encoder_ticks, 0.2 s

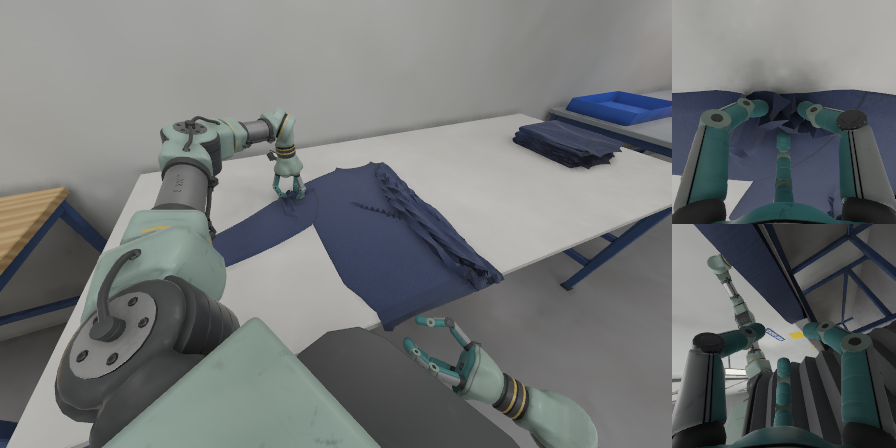R joints 22 35 -51 116 -74 47 -28, 322 48 10, -10 100 0, -86 -8 -50, 50, tips 0 -33 146, 28 17 146, -29 16 146. L joints 101 65 -115 58 -107 96 -7, 492 606 16, 1 0 -100, 86 51 0, 40, tips 0 26 147, 25 -14 146, -25 -15 146. Torso joints 267. Base. Head 41 43. Camera 87 55 487, 55 47 -68, 65 -76 0
2295,2449,1468,3363,1206,2580,1730,50,0,-33,146,28,17,146,-29,16,146,3200,2784,744,2708,831,3137,1967,40,0,26,147,25,-14,146,-25,-15,146,267,0,0,2048,2509,2537

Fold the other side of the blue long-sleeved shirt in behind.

2296,2448,1468,3362,1206,2580,1731,50,0,-33,146,28,16,146,-29,16,147,3194,2781,745,2708,833,3134,1970,33,0,21,147,21,-12,146,-22,-12,146,266,0,0,2048,2509,2537
